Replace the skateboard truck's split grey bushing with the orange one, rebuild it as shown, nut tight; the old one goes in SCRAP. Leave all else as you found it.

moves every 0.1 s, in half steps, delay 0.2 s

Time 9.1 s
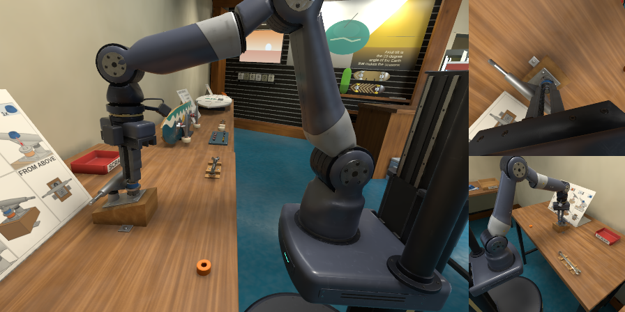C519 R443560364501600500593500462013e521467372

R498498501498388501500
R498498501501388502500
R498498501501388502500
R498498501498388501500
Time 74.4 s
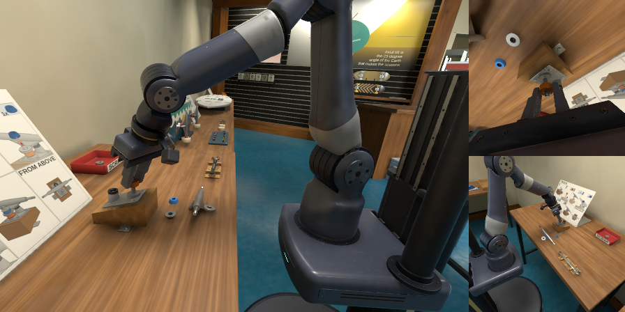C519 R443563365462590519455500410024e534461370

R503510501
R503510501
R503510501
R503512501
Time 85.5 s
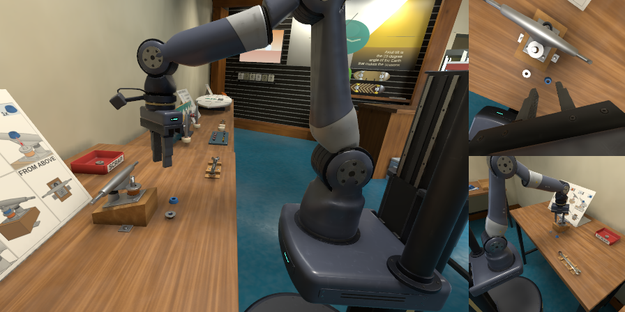C519 R457556379500600499433500574036e534461377

R511574508502566499500
R504572505500558500500
R504560503500548500500
R503540501500532500500
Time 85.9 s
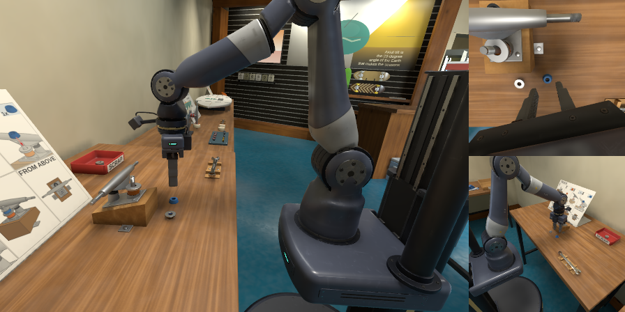C519 R461571382500600500478500598036e532462378

R502522499500518500500
R500508500
hold
hold
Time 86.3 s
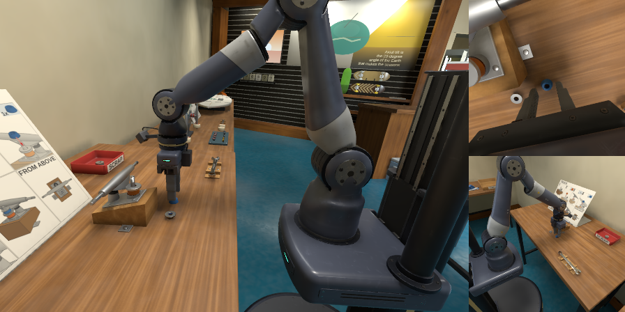C519 R462579382500600500500500600036e526464379

R501510502
R501520502
R502522499
R502518499
R503510501
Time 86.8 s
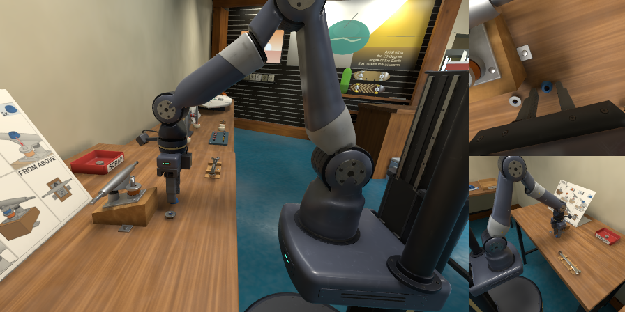C519 R462581382500600500499500600036e524465379

R501504502
hold
R501500502500502500464
hold
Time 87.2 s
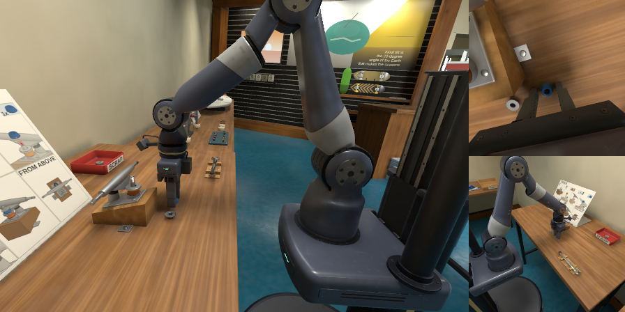C519 R462584382500600500499500600036e523466379

hold
hold
hold
hold
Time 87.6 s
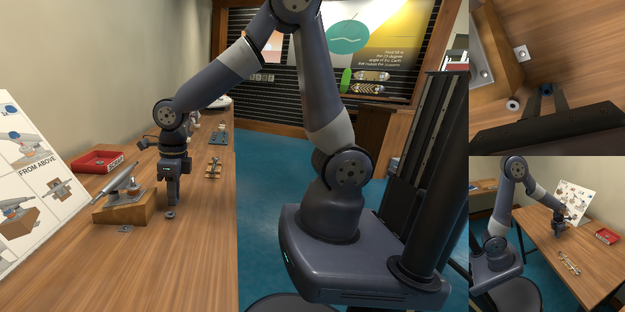C519 R462584382500600500500500600023e523466379

R502486499
R503470501
R503458501
R500450500
R500432500
R496416497
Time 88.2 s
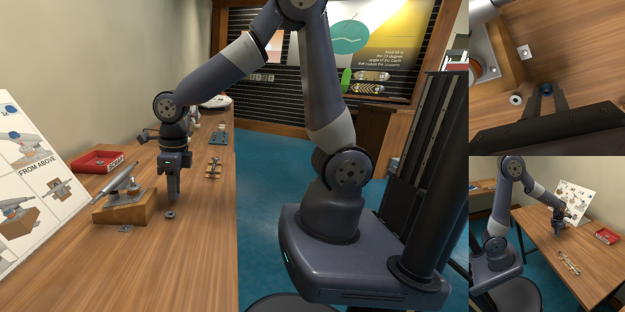C519 R462577382500600500500500600023e528463379

R488412488
R475420474
R456444457
R443472443
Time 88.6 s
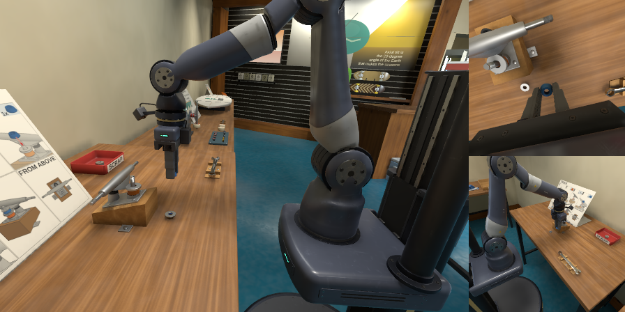C519 R460560380500600500500500600023e535461377

R440494442
R448504449
R464514466
R479518479
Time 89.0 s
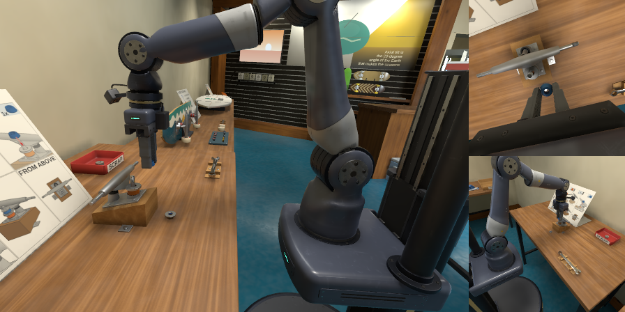C519 R449554370501600501500499600023e528463375

R491512491
R499504498
hold
hold
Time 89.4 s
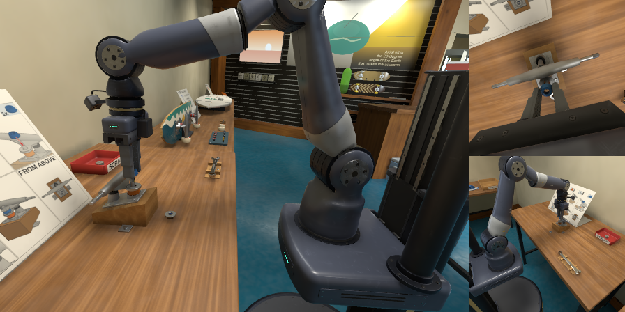C519 R444557364501600500500500600023e522466373

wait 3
R501500502
R501504502
R501508502
R502508499
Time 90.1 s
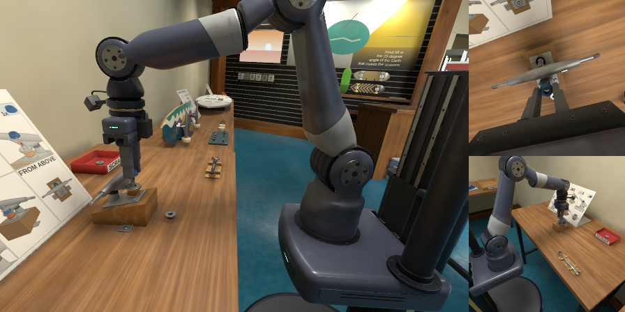C519 R444558364500600500500500600023e522466373

R502508499
R503510501
R503510501
R501510502
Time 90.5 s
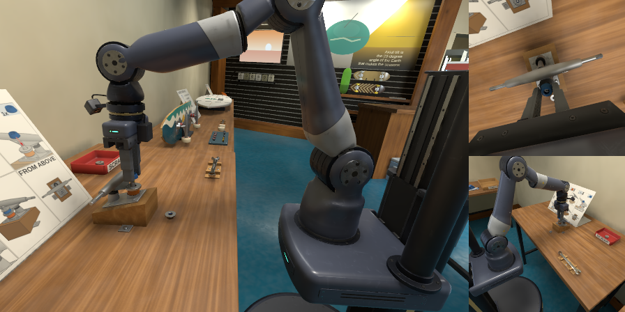C519 R444560364500600500500500600023e521467372

R501510502
R501510502
R503508501
R502508499
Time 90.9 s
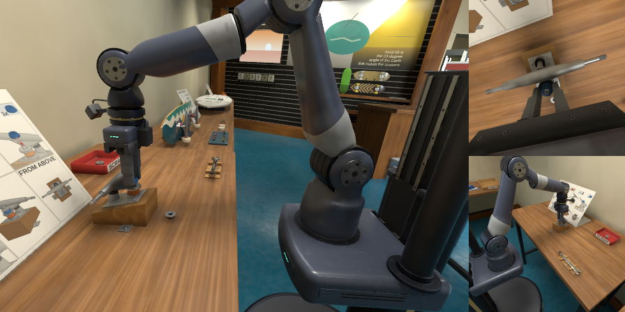C519 R444562364500600500500500600023e520467372

R502508499
R501508502
hold
hold
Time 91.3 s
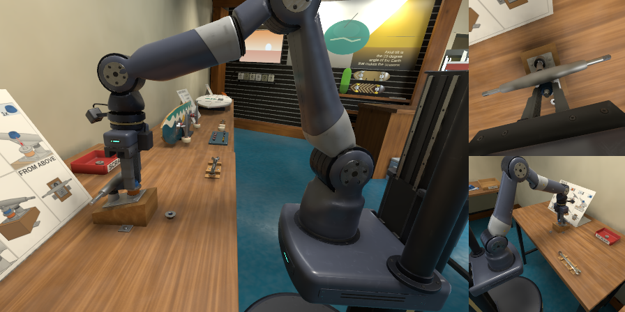C519 R444564364501600500500500600023e519468372

R501498502
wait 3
R502500499500500500510
R502500499500500500507
hold
hold
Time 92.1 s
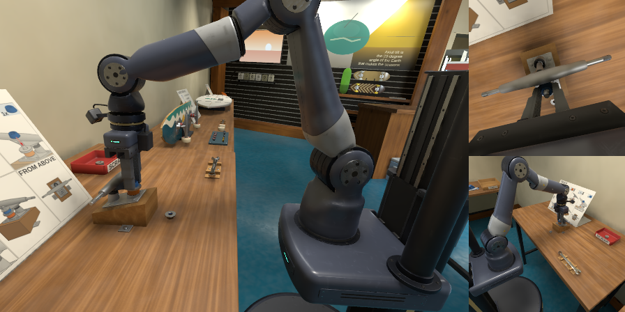C519 R444564364501600500500500600025e519468372

R501494502
R503482501
R503472501
R503468501
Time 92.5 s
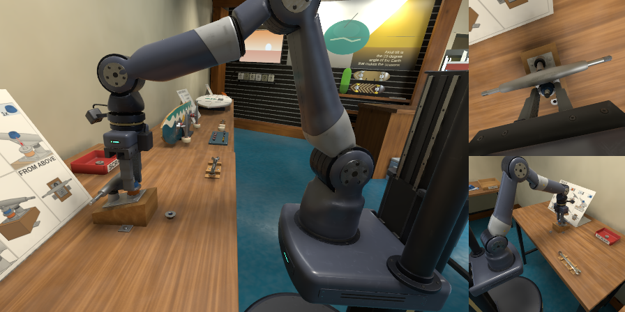C519 R444564364501600500500500600030e519468372

R510468502500500504506
R529466502500500513500
R555474501499500522500
R580496500500500529500
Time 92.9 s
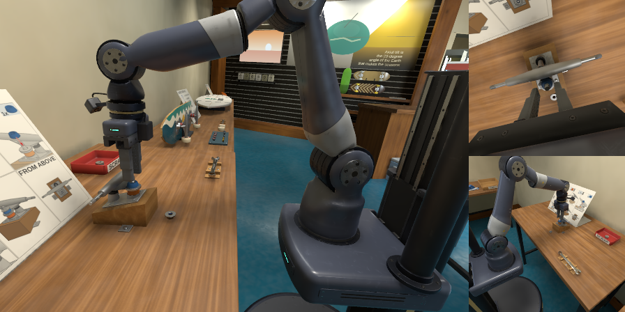C519 R444558364499600500500500600033e523466373

R583526503499500531500
R561562503499500531500
R534582502499500531500
R516582501501498526500
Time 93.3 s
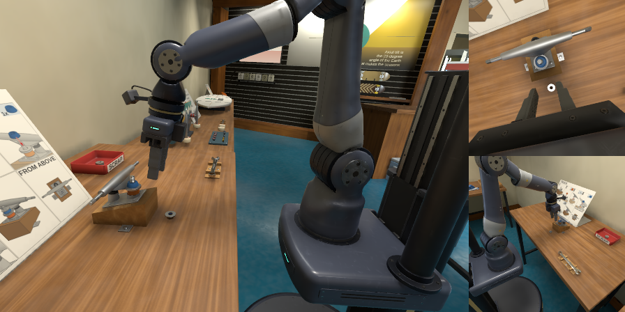C519 R459557364479598500500500600036e544458374

R507566501500500520500
R502548499500500513500
R502528499499500507500
R502512499
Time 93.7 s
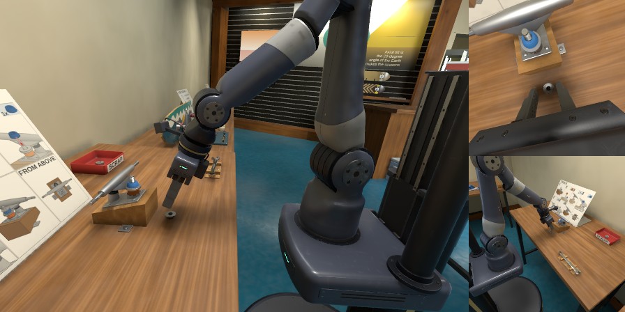C519 R463574364461592500500500600036e544458374

hold
R501500502
hold
R499502503
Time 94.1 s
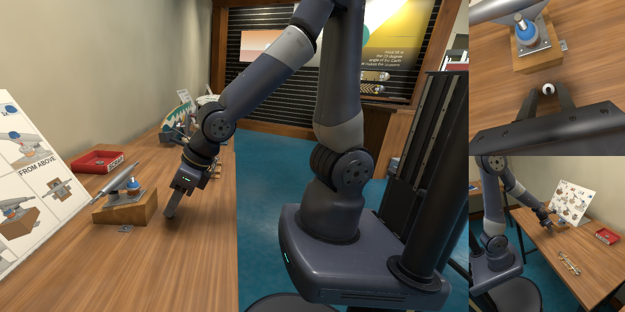C519 R464578364458591500500500600036e541459373

R498512501
R498520501
R498520501
R500514500
R501506502
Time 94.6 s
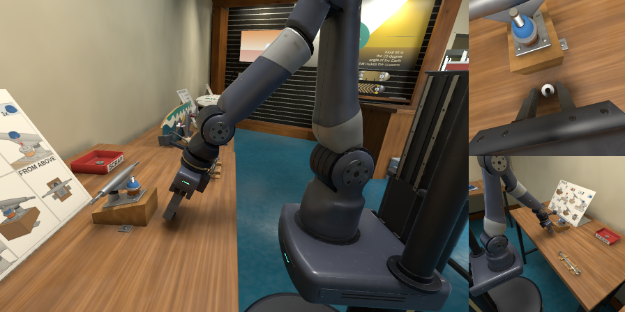C519 R463581364458591500500500600036e538460373

hold
R501500502
R500500500500500500463
hold
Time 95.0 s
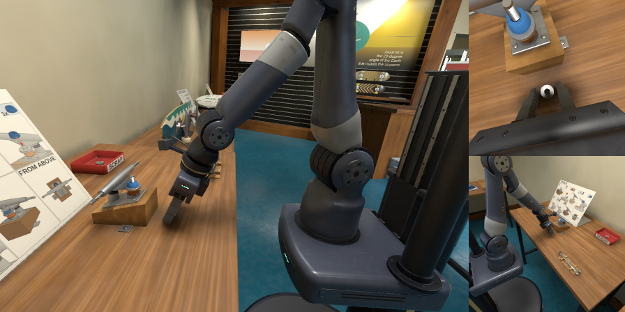C519 R463582364458591500500500600036e537460372

hold
hold
hold
hold
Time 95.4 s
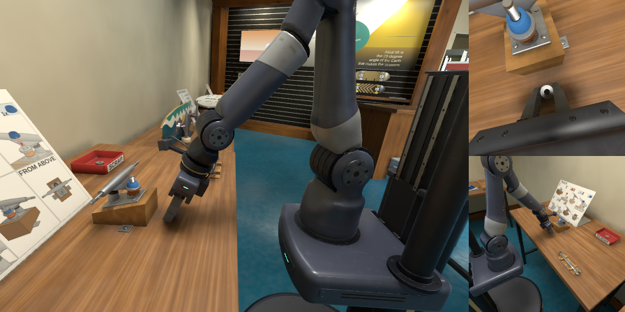C519 R463582364458591500500500600024e537460372

R503486501
R503470501
R500456500
R498444501
R496426500
